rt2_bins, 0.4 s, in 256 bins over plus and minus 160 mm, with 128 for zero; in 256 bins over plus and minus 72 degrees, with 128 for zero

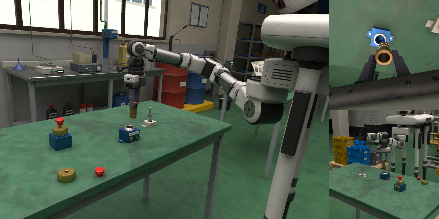R 737 111 171, 0 0 -100, 32 -95 -1, 38. Base. Camera 42 879 446, 55 -79 -28, -81 -59 8

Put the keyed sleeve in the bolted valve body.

0 132 135 115 128 128 139 191 128 128 128
